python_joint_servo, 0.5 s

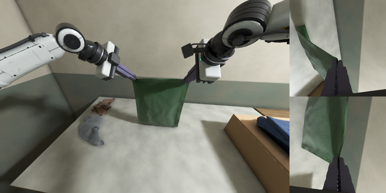R joints 143 32 -124 102 -86 57 -23, 591 -142 1195, 70 7 -71, 72 -2 70, 3. L joints 102 47 -75 99 88 -62 133, 599 113 1195, 61 -49 -63, 71 -2 70, 2. Torso joints 367. Base. Head 6 31. Camera 159 9 1359, 85 9 -52, 10 -99 0
right.servo_j([2.498, 0.561, -2.159, 1.781, -1.509, 0.987, -0.394])
right.gripper.move(0.003)
left.servo_j([1.781, 0.825, -1.315, 1.729, 1.538, -1.090, 2.319])
left.gripper.move(0.002)
torso.move(0.367)
base.move(0.000, 0.000, 0.000)
head.move(0.101, 0.548)

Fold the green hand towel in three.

right.servo_j([2.555, 0.608, -2.148, 1.919, -1.361, 1.072, -0.376])
left.servo_j([1.802, 0.908, -1.328, 1.896, 1.641, -1.183, 2.439])
head.move(0.103, 0.549)
